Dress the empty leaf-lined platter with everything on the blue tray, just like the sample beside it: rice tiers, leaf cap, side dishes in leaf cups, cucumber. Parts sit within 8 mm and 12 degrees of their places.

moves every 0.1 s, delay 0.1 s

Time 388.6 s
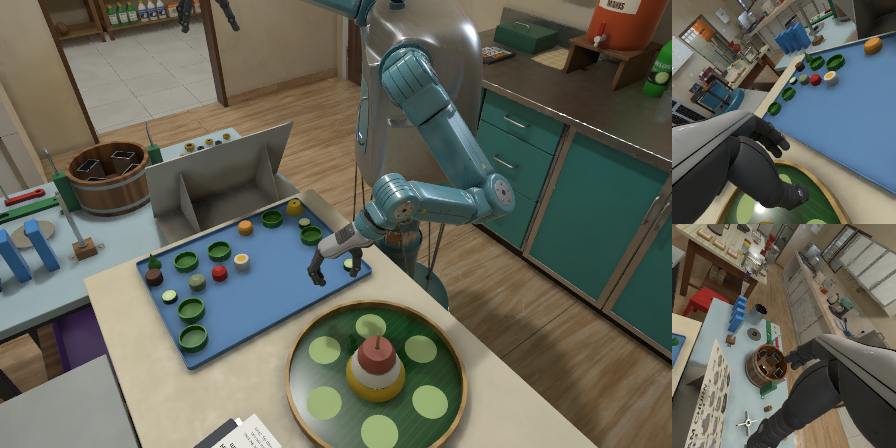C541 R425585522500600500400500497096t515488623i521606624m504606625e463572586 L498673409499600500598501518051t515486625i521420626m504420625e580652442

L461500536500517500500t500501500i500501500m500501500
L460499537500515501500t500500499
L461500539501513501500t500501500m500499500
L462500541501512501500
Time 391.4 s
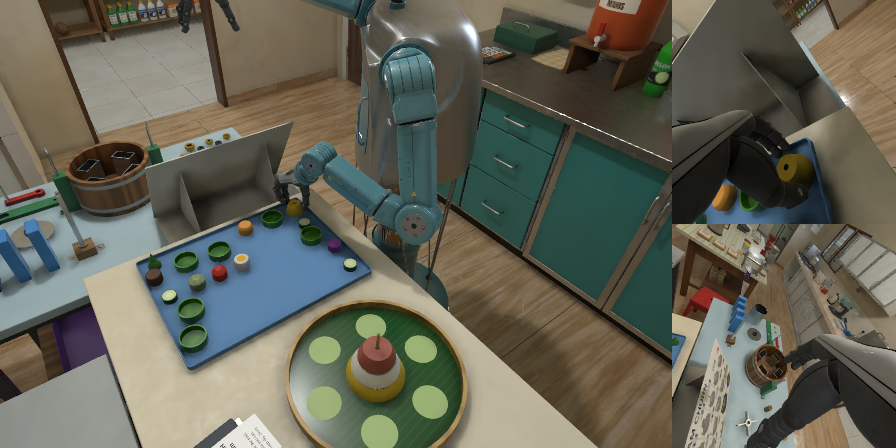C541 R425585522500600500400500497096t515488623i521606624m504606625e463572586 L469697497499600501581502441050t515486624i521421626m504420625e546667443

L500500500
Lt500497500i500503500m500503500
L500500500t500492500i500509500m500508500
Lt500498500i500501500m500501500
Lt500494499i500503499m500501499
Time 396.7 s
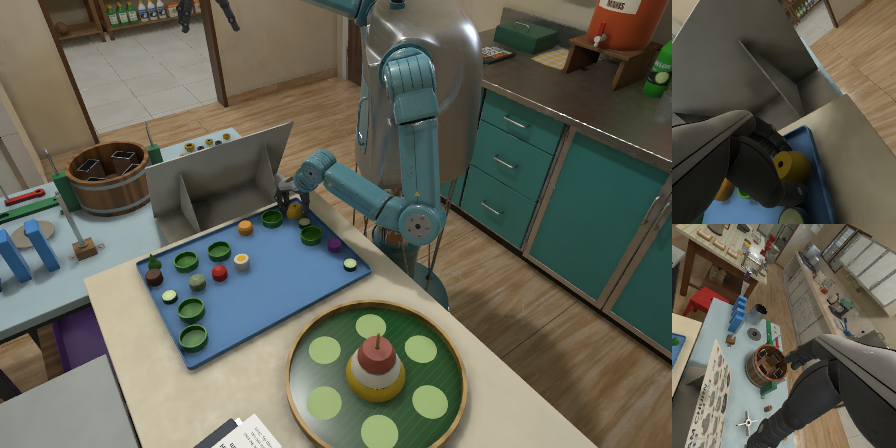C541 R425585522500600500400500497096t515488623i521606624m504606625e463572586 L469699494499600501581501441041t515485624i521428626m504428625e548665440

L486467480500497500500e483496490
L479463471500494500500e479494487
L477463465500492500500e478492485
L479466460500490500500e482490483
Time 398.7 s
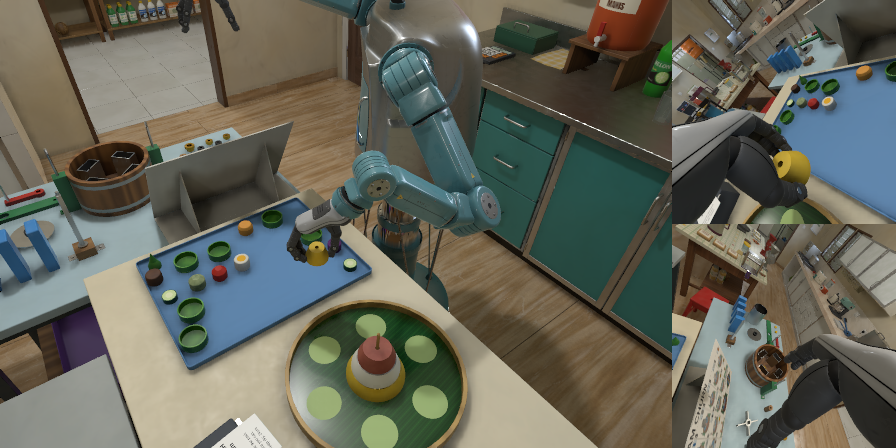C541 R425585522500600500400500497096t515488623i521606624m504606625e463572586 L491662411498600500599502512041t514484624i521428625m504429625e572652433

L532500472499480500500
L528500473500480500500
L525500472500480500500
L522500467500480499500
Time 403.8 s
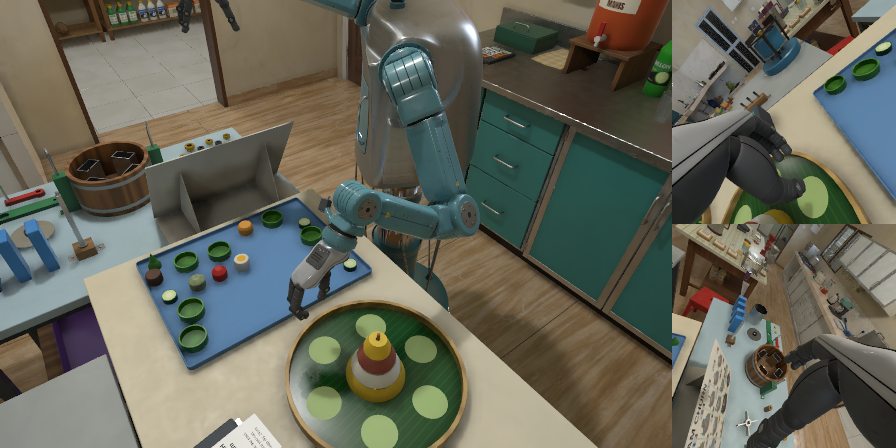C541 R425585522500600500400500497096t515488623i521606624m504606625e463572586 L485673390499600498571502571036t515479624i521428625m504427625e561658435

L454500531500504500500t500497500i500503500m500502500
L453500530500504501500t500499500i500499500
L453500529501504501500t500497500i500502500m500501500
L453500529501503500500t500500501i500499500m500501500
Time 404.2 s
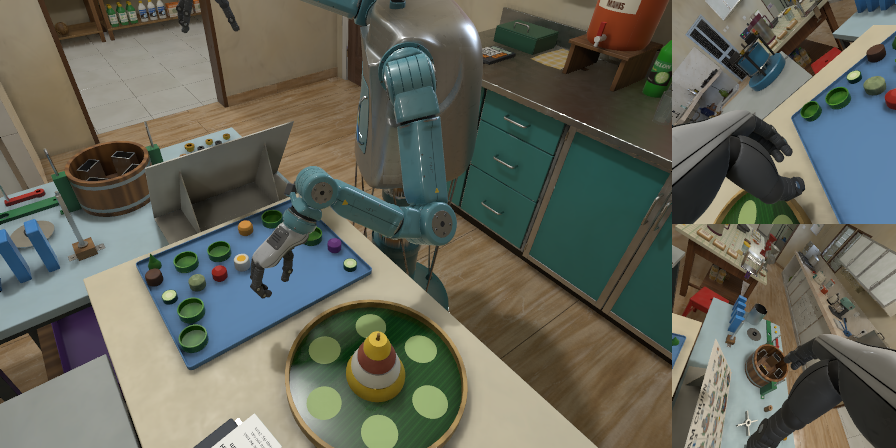C541 R425585522500600500400500497096t515488623i521606624m504606625e463572586 L468673401500600499574501567033t515477624i521430625m504428625e547660431

L453500528500503500500t500501500
L452500527500504501500t500501500i500499500
L451500526500504501500
L450500525500504500500
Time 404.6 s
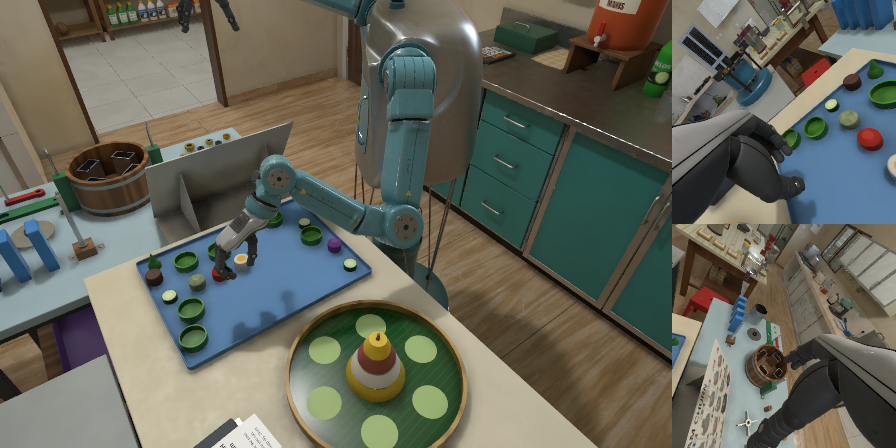C541 R425585522500600500400500497096t515488623i521606624m504606625e463572586 L446673415499600499578501563032t515477624i521430625m504430625e529659431

L450500525500504500500
L450500523500504501500
L449500521500504501500
L448501520500504501500
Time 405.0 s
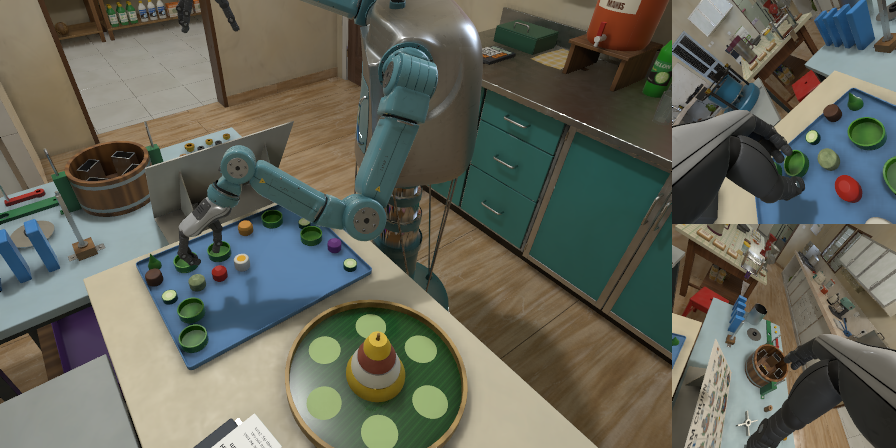C541 R425585522500600500400500497096t515488623i521606624m504606625e463572586 L425673425500600499581501558032t515477624i521430625m504430625e510657436

L448503520501504501500
L449507521501504501500
L451512521500503500500
L455519522500503500500
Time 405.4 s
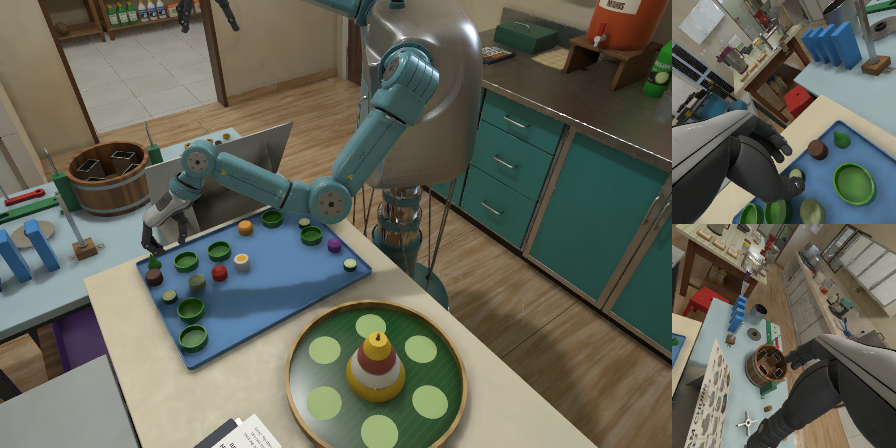C541 R425585522500600500400500497096t515488623i521606624m504606625e463572586 L403674433500600500584501554032t515477624i521430625m504430625e493651444

L461524522500503501500
L474526518
L486523512500501501500
L495515506
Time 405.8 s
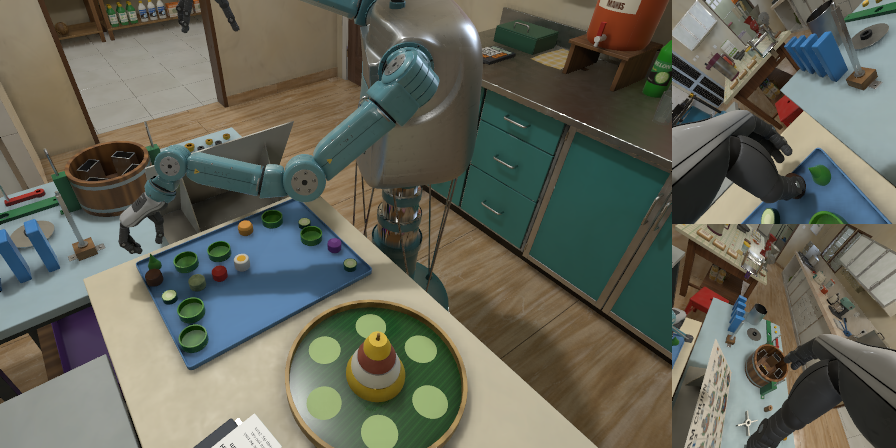C541 R425585523500600500400500497096t515488623i521606624m504606625e463572586 L387682441500600499586500551032t515477624i521430625m504430625e481643453

L498506502
hold
hold
hold
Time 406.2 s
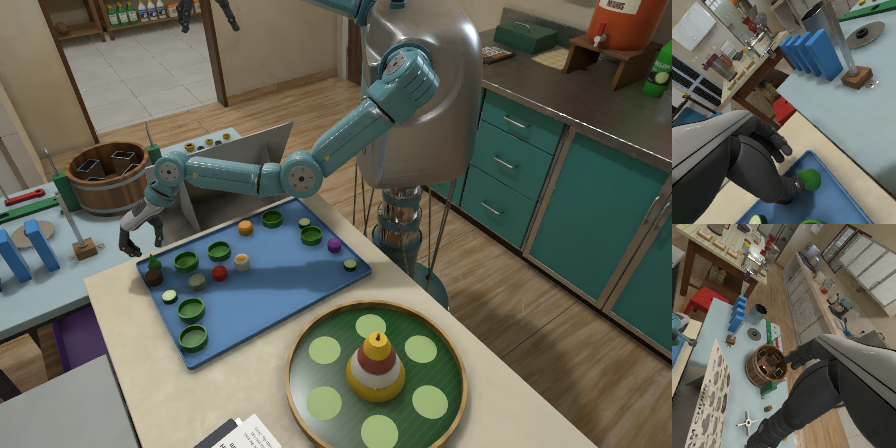C541 R425585522500600500400500497096t515488623i521606624m504606625e463572586 L386686443499600499586501550032t515477624i521430625m504430625e480643455

L500508499
L500516498
L500522499
L500523500
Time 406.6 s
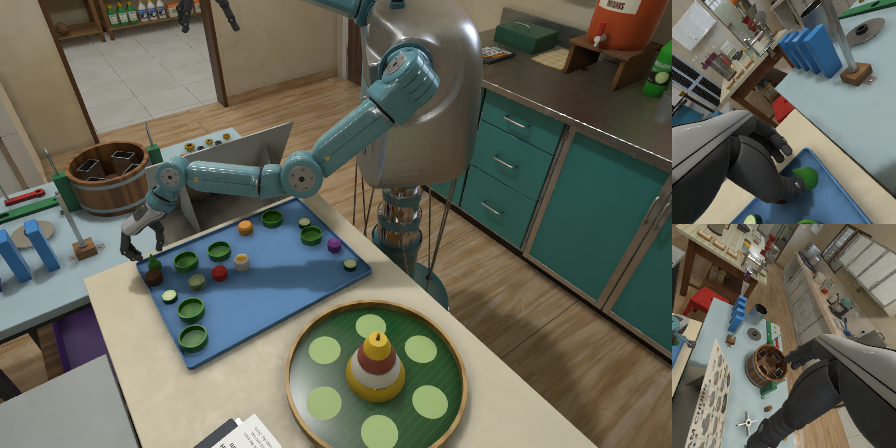C541 R425585522500600500400500497096t515488623i521606624m504606625e463572586 L386690442500600499586501551032t515477624i521430625m504430625e480643455

L501519500
L501513500
L500507499
hold
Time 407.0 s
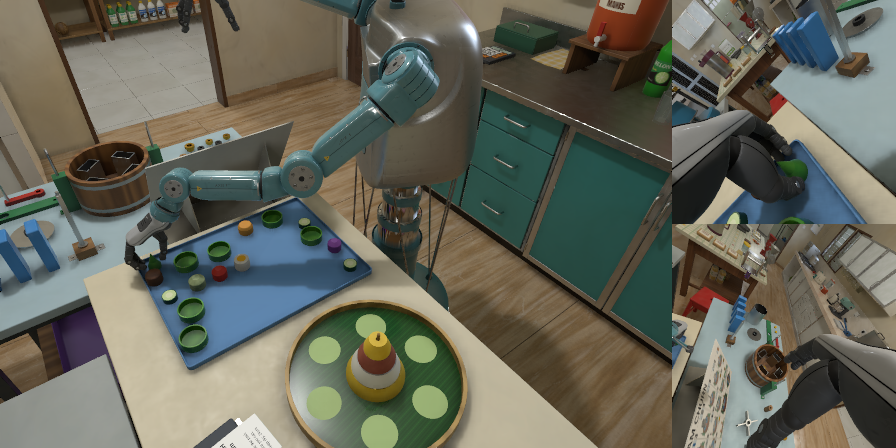C541 R425585522500600500400500497096t515488623i521606624m504606625e463572586 L386697442500600499586501550032t515477624i521430625m504430625e480644457

hold
Lt500497500i500503500m500502500
Lt500495500i500509500m500508500
Lt500495500i500505500m500510500
Lt500495500i500506500m500505500
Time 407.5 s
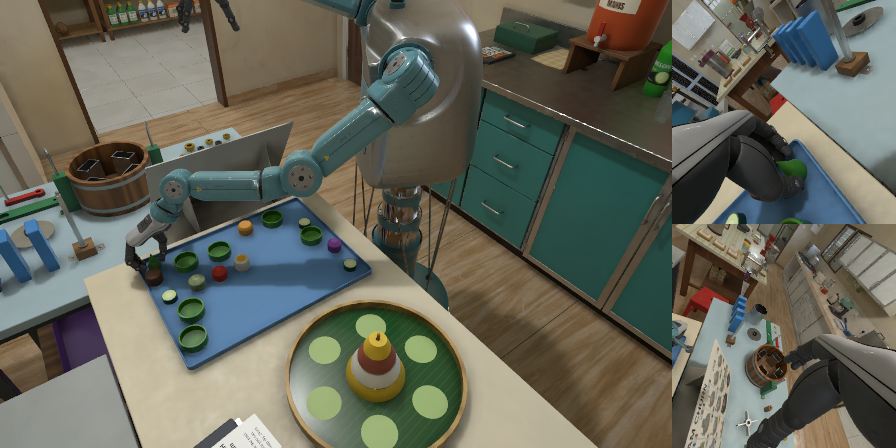C541 R425585522500600500400500497096t515488623i521606624m504606625e463572586 L386697442499600499586501550027t515474624i521433626m504433625e480644457

Lt500495500i500504500m500503500
Lt500497499i500502499m500501499
Lt500494498i500504498m500502499
hold
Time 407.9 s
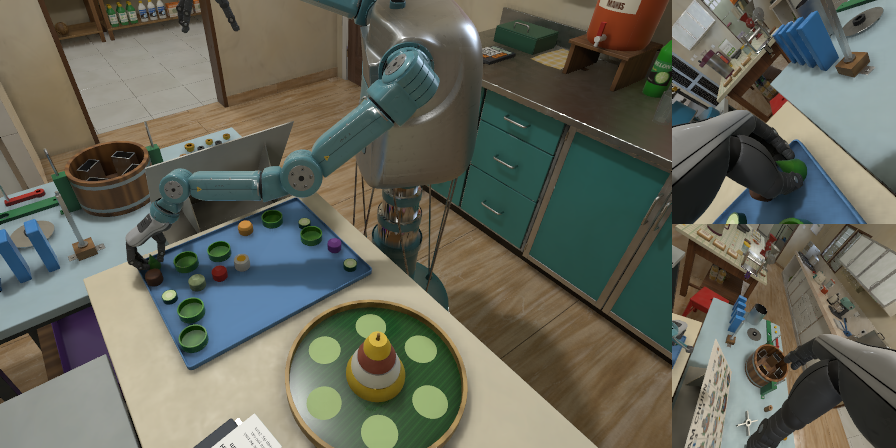C541 R425585522500600500400500497096t515488623i521606624m504606625e463572586 L386697442499600499586501550019t515472625i521438626m504438626e480644457

L501500501t500493498i500504499m500504499
L505500503
L509501506
L511501507
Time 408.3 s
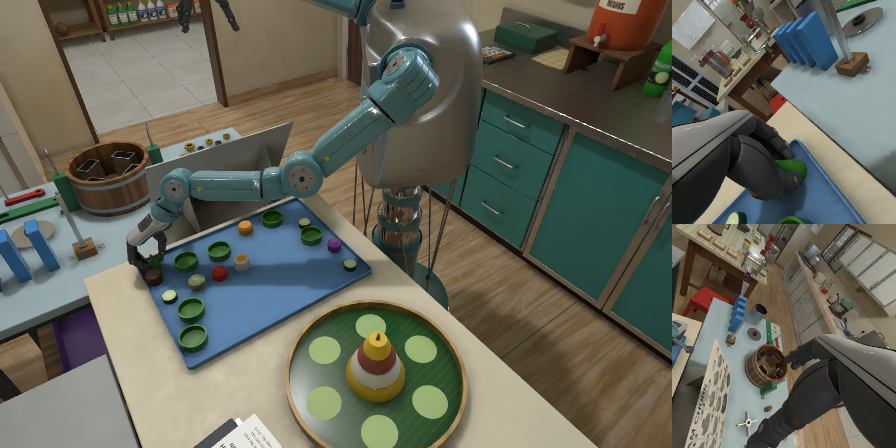C541 R425585522500600500400500497096t515488623i521606624m504606625e463572586 L386697443499600499586501550017t515470624i521439625m504438625e481645457

L510501507t500496499i500503499m500502499
L507501504t500499500i500501500m500501500
Lt500501500i500499500m500499500
Lt500501500i500498500m500498500
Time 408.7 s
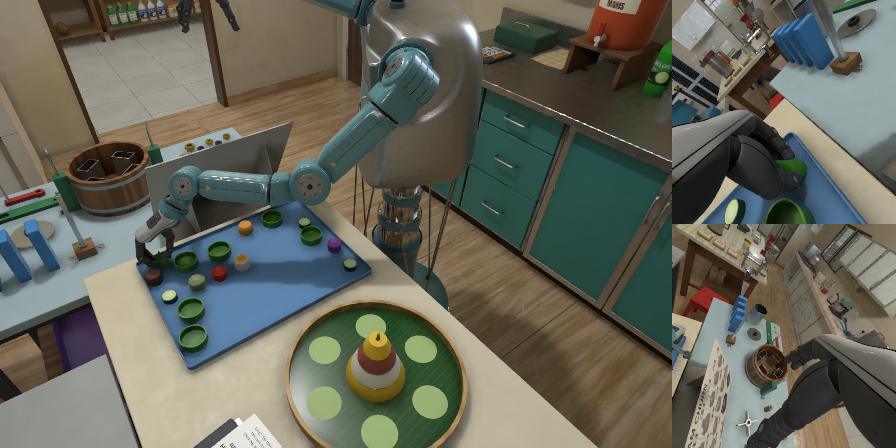C541 R425585522500600500400500497096t515488623i521606624m504606625e463572586 L390697445499600499586501550017t515471624i522439625m504438625e485649456

Lt500502500i500498500m500497500
Lt500502500i500497500m500497500
Lt500506500i500494500m500493500
Lt500507500i500491500m500491500
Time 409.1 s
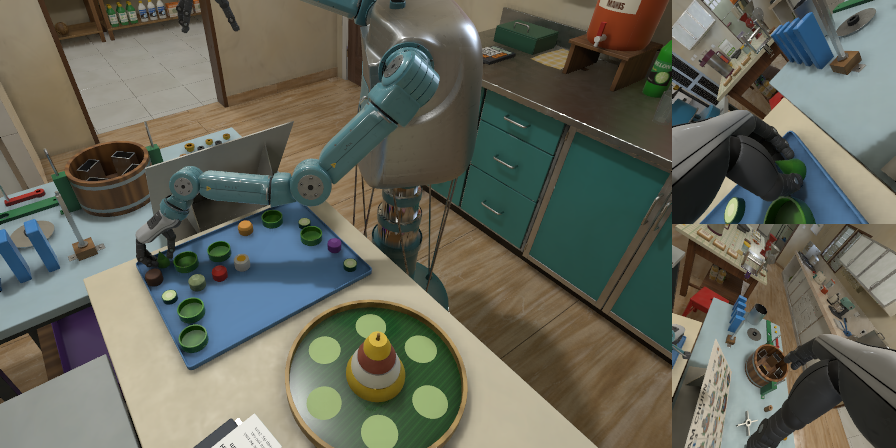C541 R425585522500600500400500497096t515488623i521606624m504606625e463572586 L390697445499600499586501551022t515473624i522436625m504435625e485649456

hold
Li500495500
hold
hold
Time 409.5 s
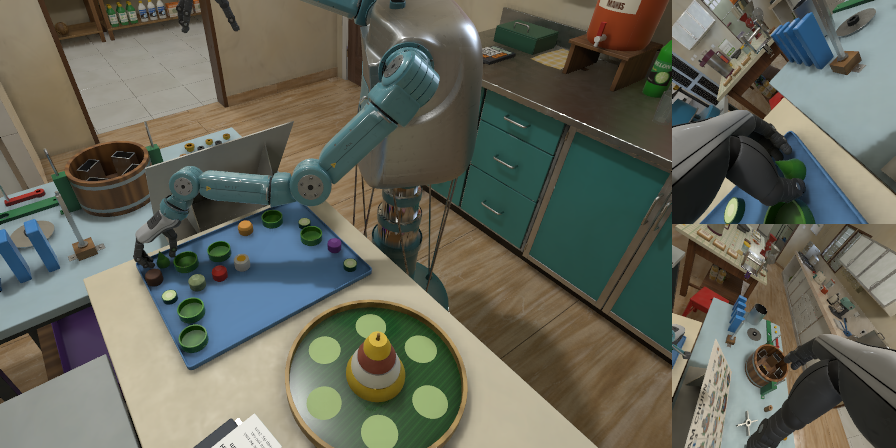C541 R425585522500600500400500497096t515488623i521606624m504606625e463572586 L390697445499600499586501550037t515479624i522427625m504427625e485649456

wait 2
L500504500
L500507499t500499500i499501500m500501500
L500508499t500495500i499502500
L500507499t500499500i500501500
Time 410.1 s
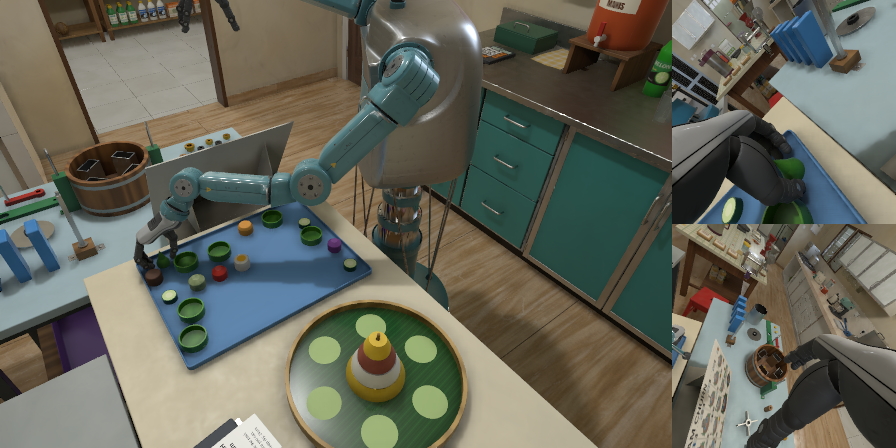C541 R425585522500600500400500497096t515488623i521606624m504606625e463572586 L390699445500600499586501550038t515480624i521426625m504427625e485649456

hold
hold
hold
Lt500496500i500504500m500506500
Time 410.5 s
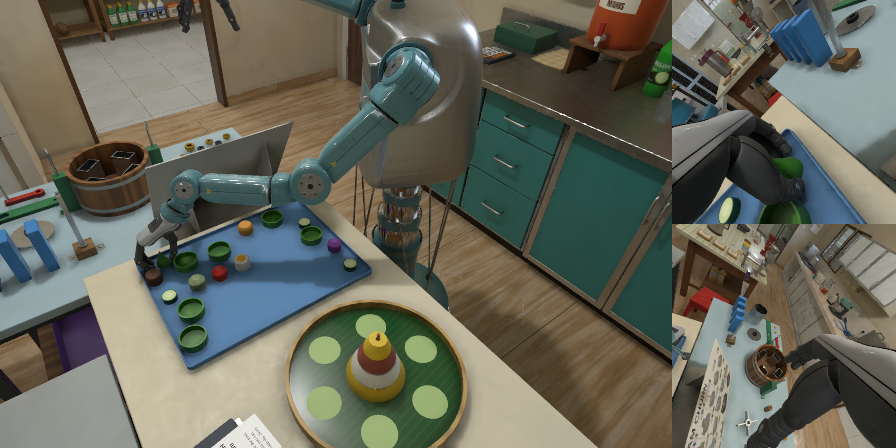C541 R425585523500600500400500497096t515488623i521606624m504606625e463572586 L390700445499600499586501550036t515478624i521427625m504427625e485649456

L501504500t500490500i500510500m500511500
Lt501498500i500501500m500501500
Lt501492499i500503499m500501499
Lt501489497i499504498m500502498
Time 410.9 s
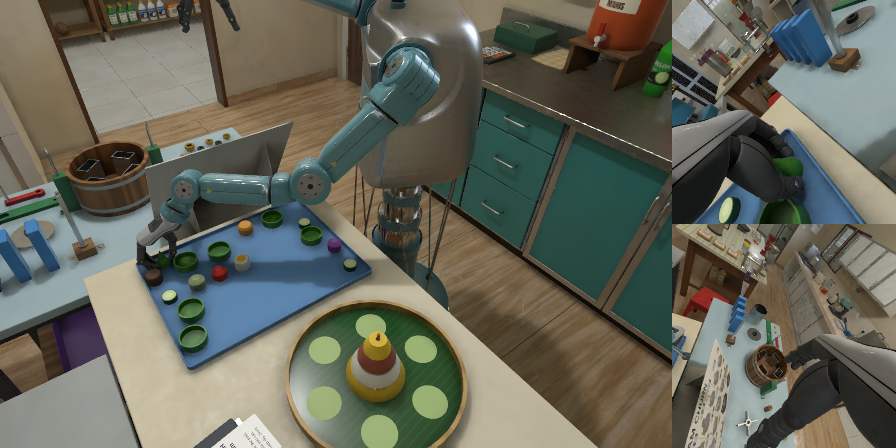C541 R425585523500600500400500497096t515488623i521606624m504606625e463572586 L390700445499600500586501550027t515476625i521433625m504434626e485649456

Lt501488498i499506499
Lt501490498
L500502499
L500497498
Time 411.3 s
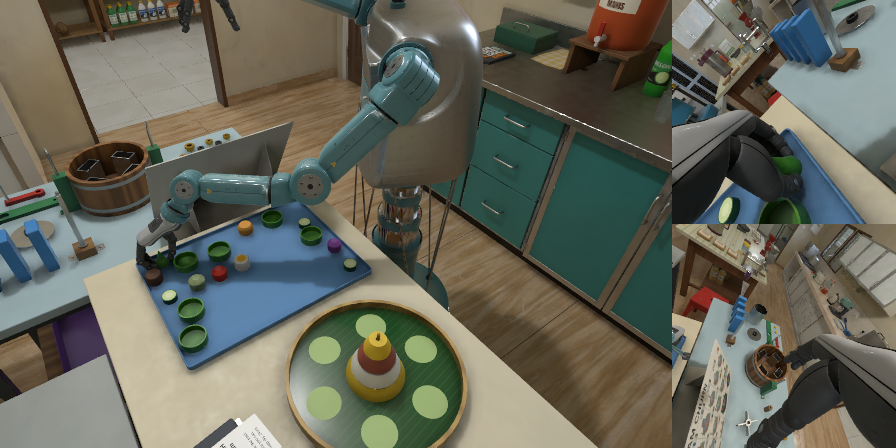C541 R425585523500600500400500497096t515488623i521606624m504606625e463572586 L390700445499600500586501550024t515473624i521433625m504433625e485649456

L500487497
L504472493
L511460487
L521457481500499500500
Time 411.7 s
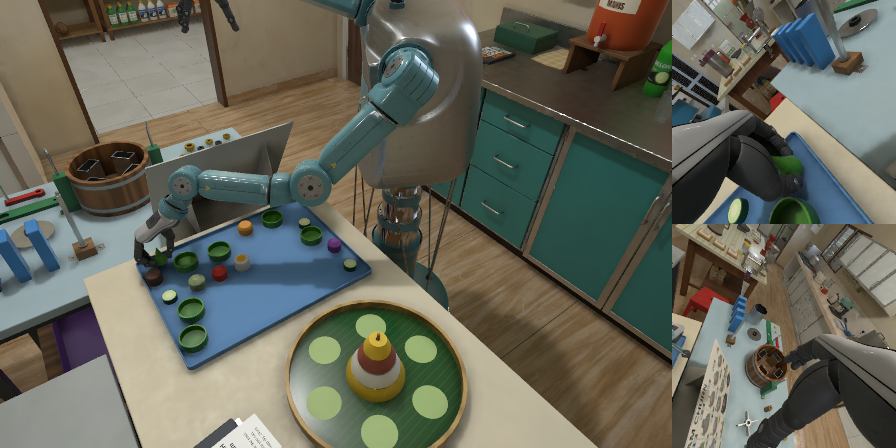C541 R425585522500600500400500497096t515488623i521606624m504606625e463572586 L391694444499600499586501551024t515472624i521433625m504433625e485649455

L529459478e519506473
L537464476500499500500
L542468476500499500500
L545473476500498499500
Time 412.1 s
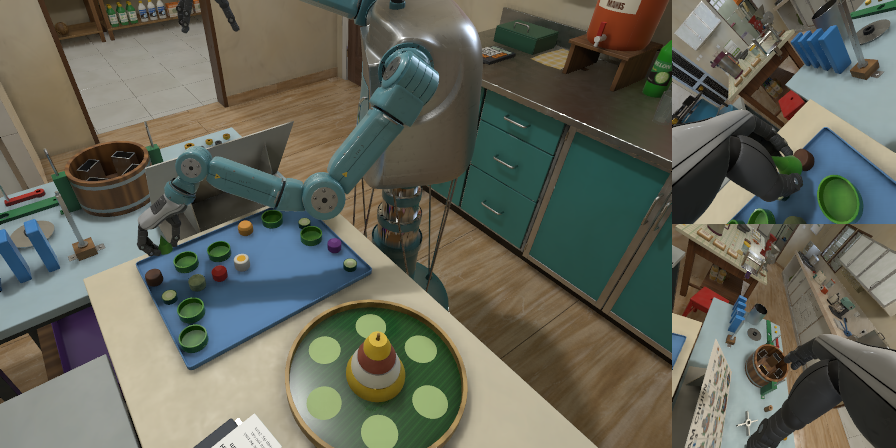C541 R425585522500600500400500497096t515488623i521606624m504606625e463572586 L402678435498600499586502552024t515472624i521433625m504433625e493652445

L547477475
L549481474500499499500
L550484473501498499500
L550487472
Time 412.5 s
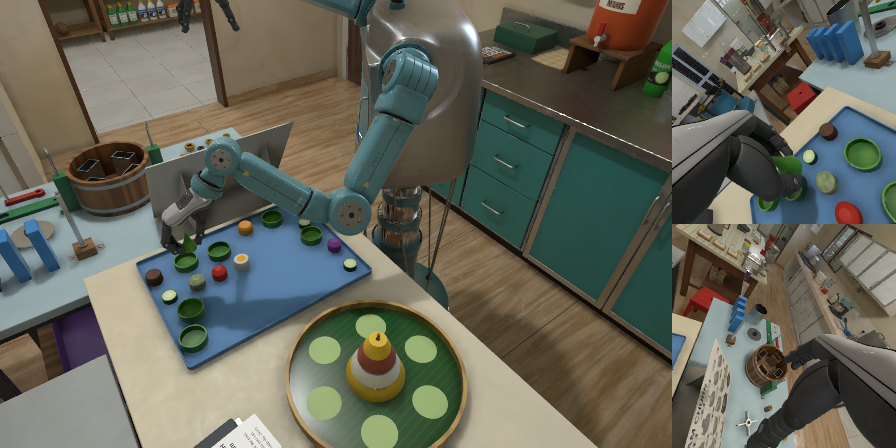C541 R425585522500600500400500497096t515488623i521606624m504606625e463572586 L421668425498600499585502553024t515472624i521433625m504433625e507654435

L550490471500498499500t499492498i500506498
L550492470
L549494469500498499500
L549496469
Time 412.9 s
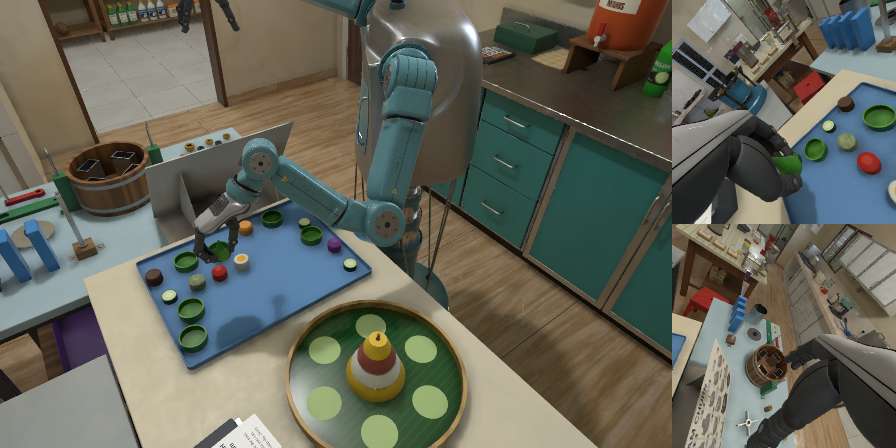C541 R425585522500600500400500497096t515488623i521606624m504606625e463572586 L439663415499600499583501555024t514472624i521434625m504433625e523656427

L549498470500498500500
L549500470
L549500469500498499500
L550500469
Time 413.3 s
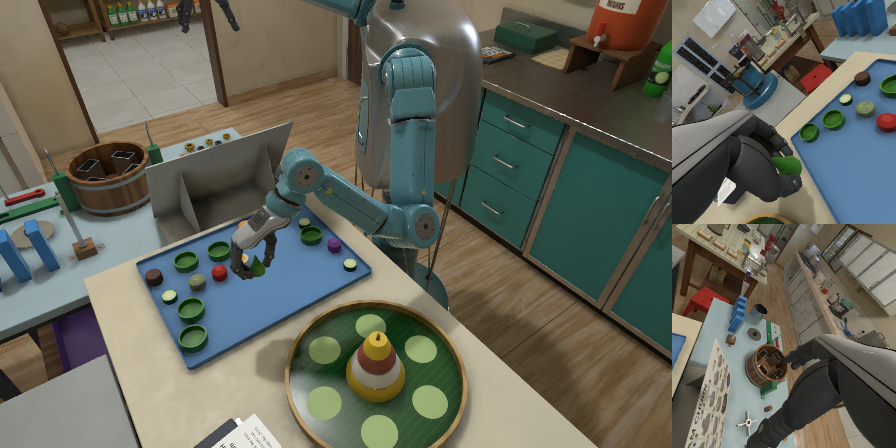C541 R425585522500600500400500497096t515488623i521606624m504606625e463572586 L462662401498600500582502557024t514472624i521434624m504433625e540657426

L550501469500498499500
L549500469
L549500470500498499500
L549500470t502492498i500505499
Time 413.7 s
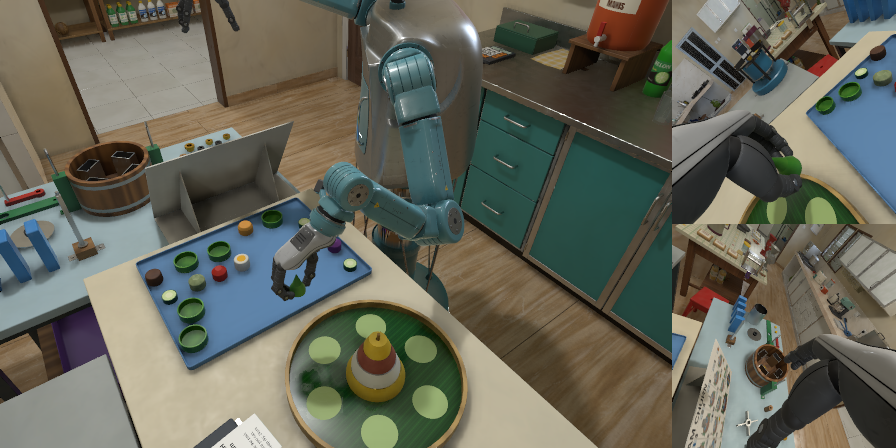C541 R425585522500600500400500497096t515488623i521606624m504606625e463572586 L483662388499600500581501559024t514472624i521434624m504433625e554657429

L549500470500498500500
L549500469
L548501470500498499500
L542502474499498499500
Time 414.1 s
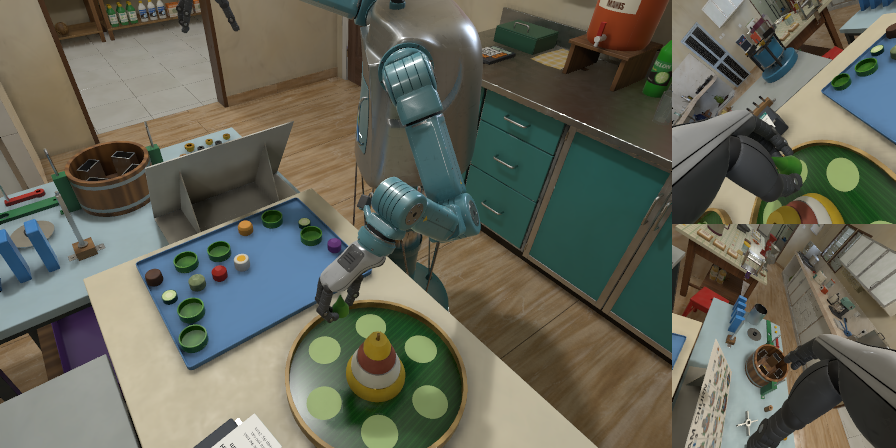C541 R425585522500600500400500497096t515488623i521606624m504606625e463572586 L504662376498600500580501560024t515472624i521434625m504433625e563655432

L531504480
L519505488
L508503495
L502501499
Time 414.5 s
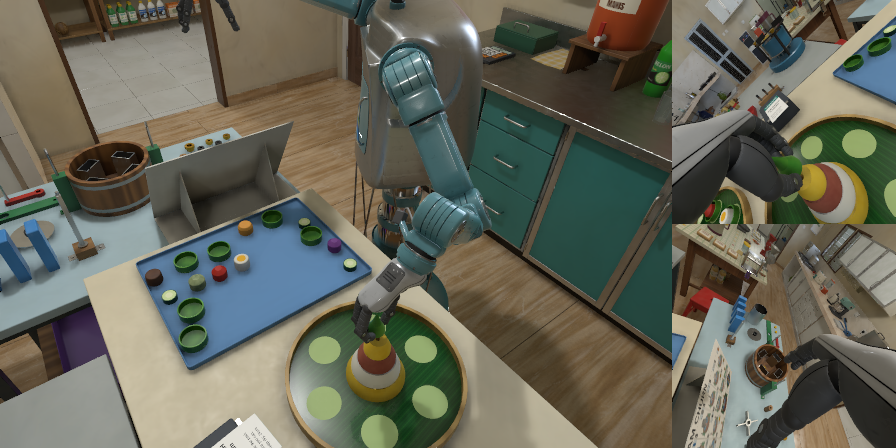C541 R425585522500600500400500497096t515488623i521606624m504606625e463572586 L517663368499600499579501562024t515472624i521434625m504433625e568654432

hold
hold
L500503502
L501505504
L501508503
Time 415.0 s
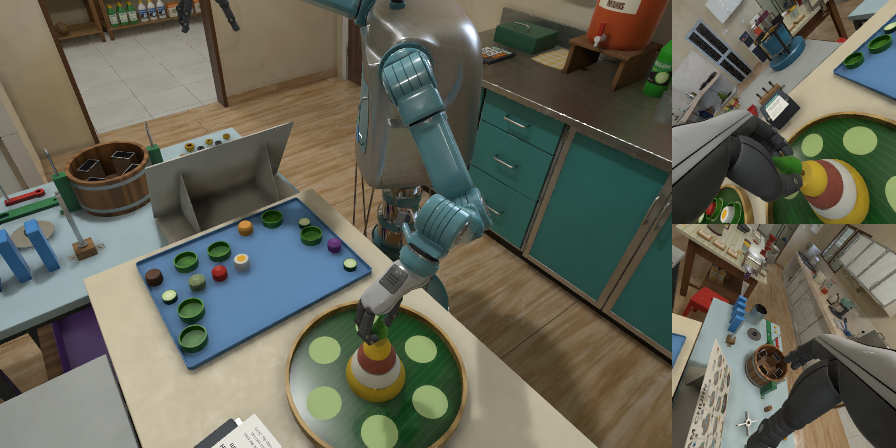C541 R425585522500600500400500497096t515488623i521606624m504606625e463572586 L518664368499600499579501562024t515472624i521434625m504433625e568654433

L500509501
L500511500
L500511500
L500507500
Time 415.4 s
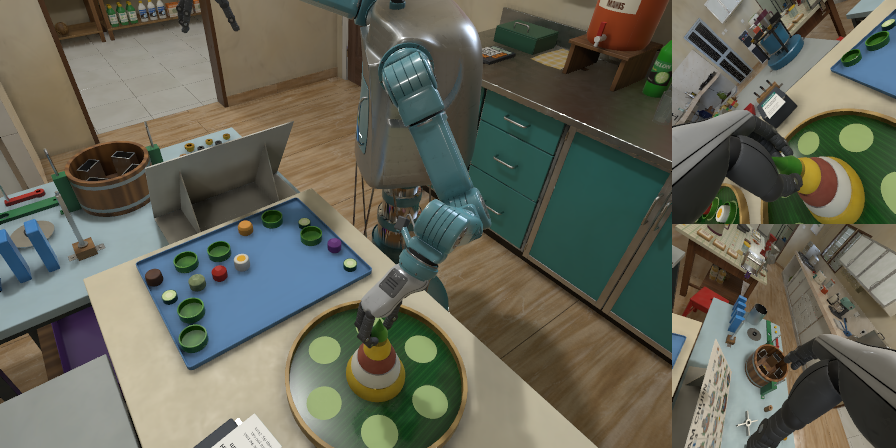C541 R425585522500600500400500497096t515488623i521606624m504606625e463572586 L518667368499600499579501562024t515472624i521434625m504433625e568655435

hold
hold
Lt500496499i500503499m500502500
Lt500500501i500501500m500501500
Lt500501500i500499500m500499500
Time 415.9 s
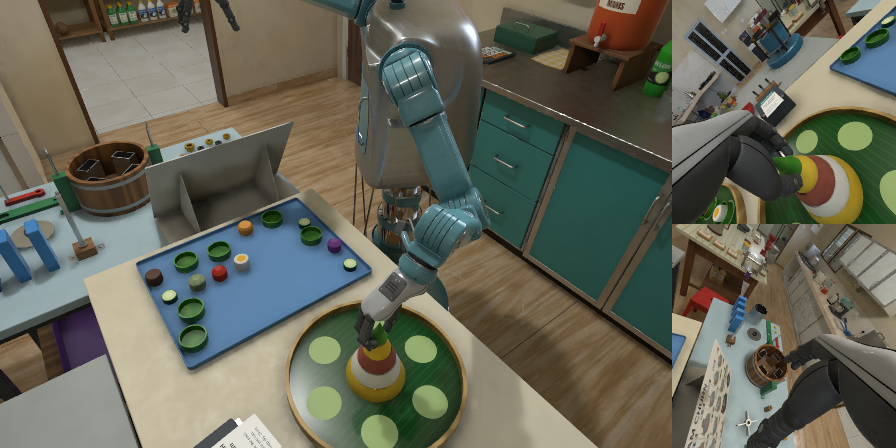C541 R425585522500600500400500497096t515488623i521606624m504606625e463572586 L518669368499600499579501562025t515473624i521433625m504433625e568656436

Lt500501500i500498500m500498500
Lt500502500i500497500m500497500
Lt500502500i500497500m500497500
Lt500503500
Lt500503500i500498500m500498500
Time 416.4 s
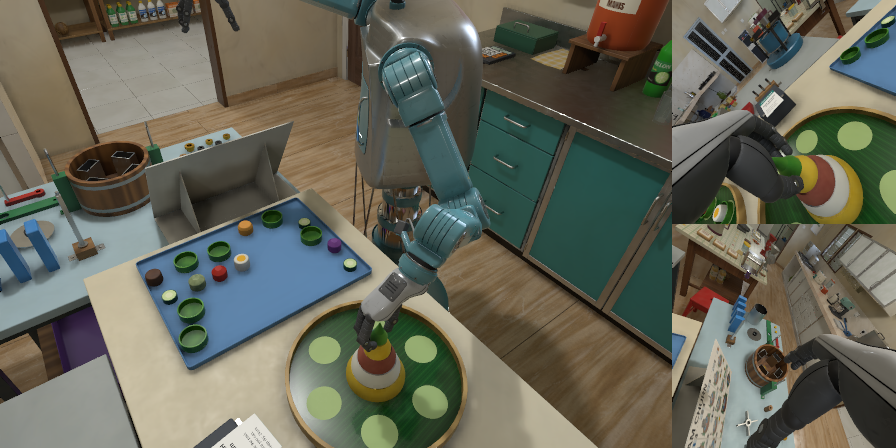C541 R425585522500600500400500497096t515488623i521606624m504606625e463572586 L518669368499600499579501562030t514475624i522430625m503430625e568656436

hold
Lt501502500
Li500499500m501499500
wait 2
L494492502500501501500
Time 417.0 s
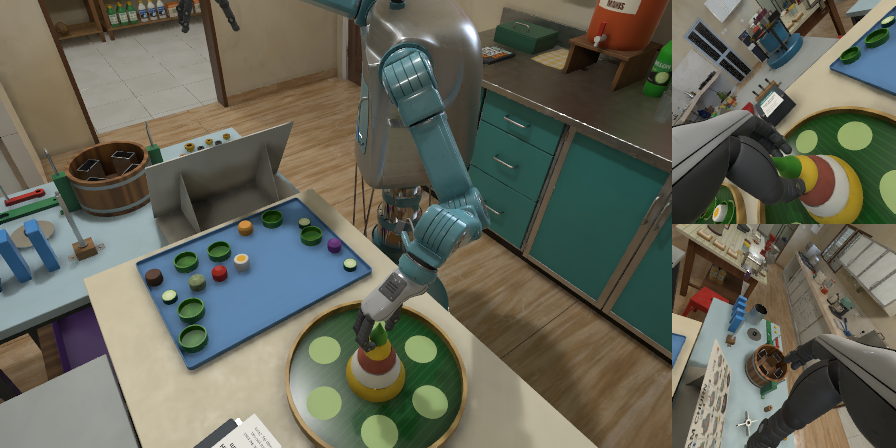C541 R425585522500600500400500497096t515488623i521606624m504606625e463572586 L518669368499600499579501562036t515479624i522428625m504428625e568656436

L486486506500502500500t500504500i500497500m500497500
L470488512500505500500t500509500i500491500m500491500
L455495517500509500500t500514500i500486500m500486500
L447499520501511500500
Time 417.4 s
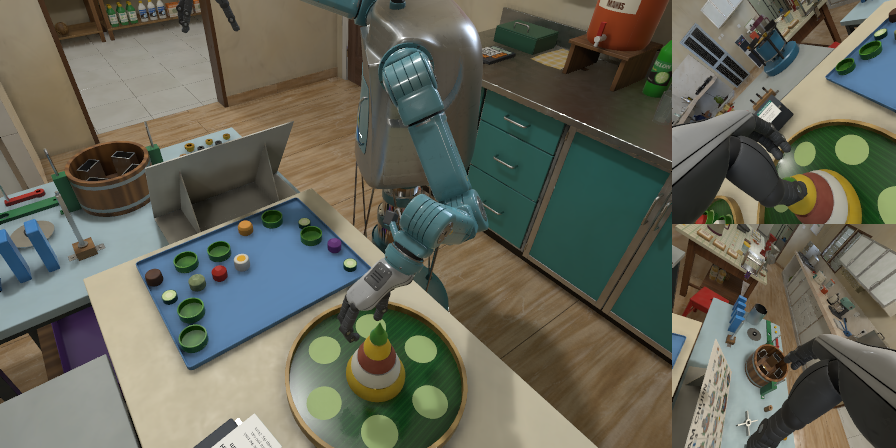C541 R425585522500600500400500497096t515488623i521606624m504606625e463572586 L510665372499600499582501558048t515485624i522422625m504421625e566655433

L445500521501510500500
L445500521500510501500
L446500521500511501500e473500489
L446500521500511500500
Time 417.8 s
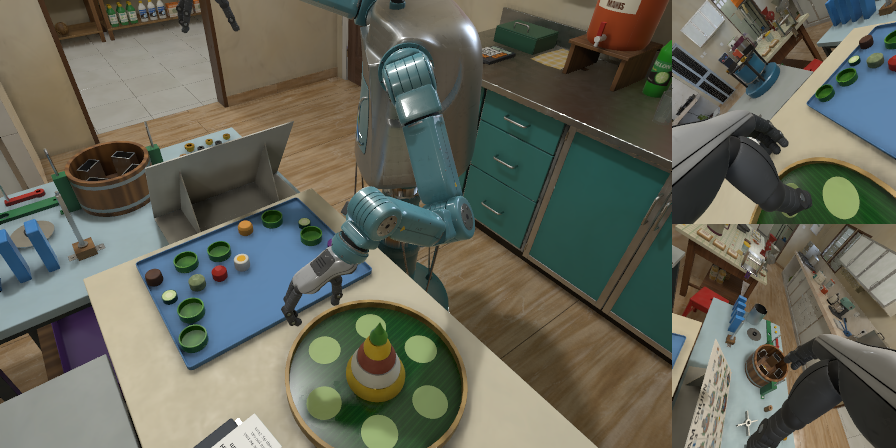C541 R425585522500600500400500497096t515488623i521606624m504606625e463572586 L487665380499600500589501545065t515493624i522413625m504413625e558655428

L445500521500510500500
L446501521500510501500
L446503522500511501500
L446506521500511501500
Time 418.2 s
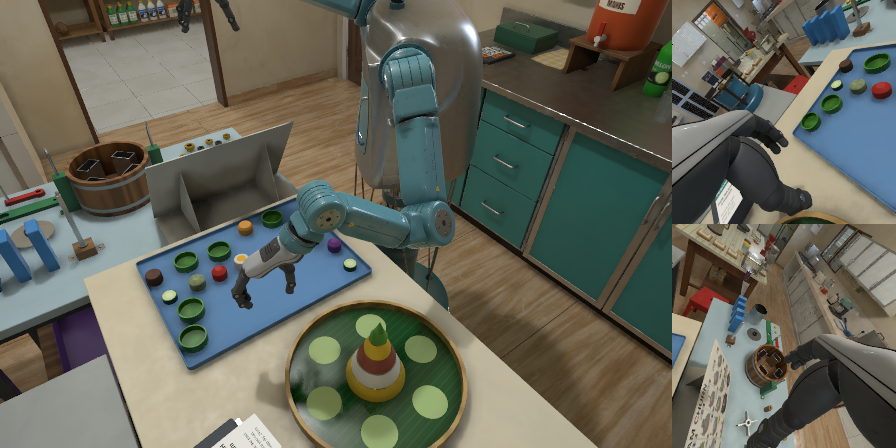C541 R425585522500600500400500497096t515488623i521606624m504606625e463572586 L464665389500600500595501531065t515493624i522413625m504413625e545653422

L446509521500510501500
L447512521501510501500
L448516520501510501500
L449520519500510501500e460500509
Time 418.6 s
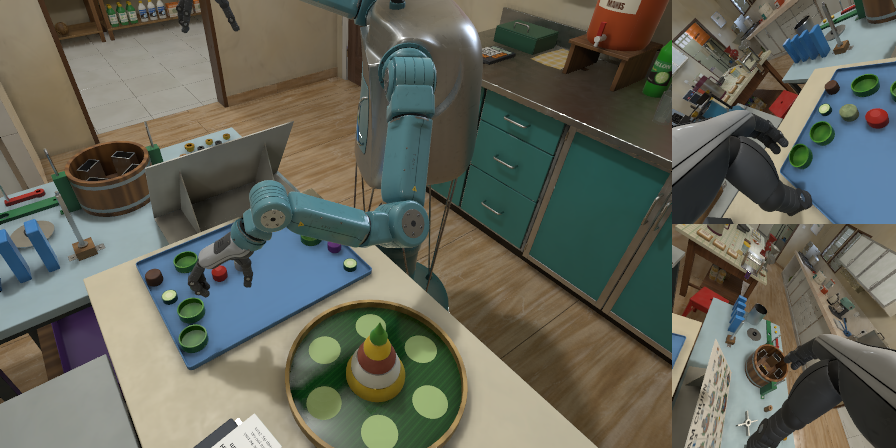C541 R425585522500600500400500497096t515488623i521606624m504606625e463572586 L442670397500600500599500516065t515493624i522413625m504413625e531649419

L451526519500510501500
L456533518500509501500
L463537515500507501500
L475536510500504501500
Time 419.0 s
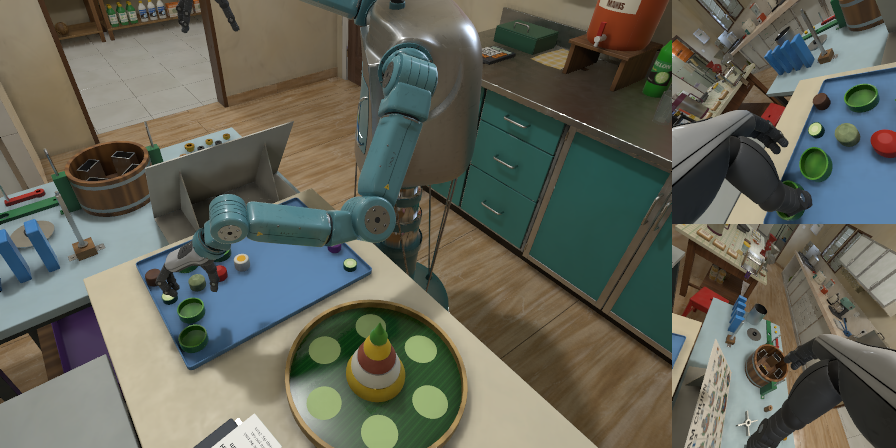C541 R425585522500600500400500497096t515488623i521606624m504606625e463572586 L423681405500600500600500503065t515493624i522413625m504413625e515649423

L487530506500502501500
L496518502
hold
L500501500
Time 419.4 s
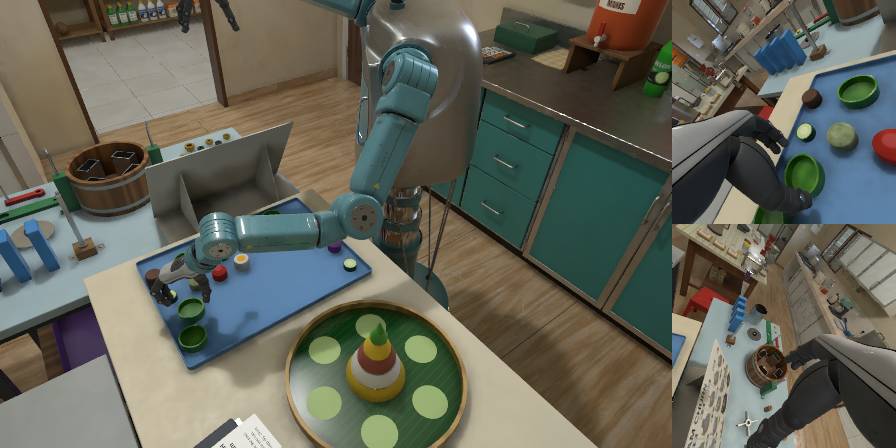C541 R425585522500600500400500497096t515488623i521606624m504606625e463572586 L418691407499600500600501500065t515493624i522413625m504413625e509650428

hold
hold
L500509500
L500518500t500495500i499504500m500503500
L500520501t500490500i499510500m500508500
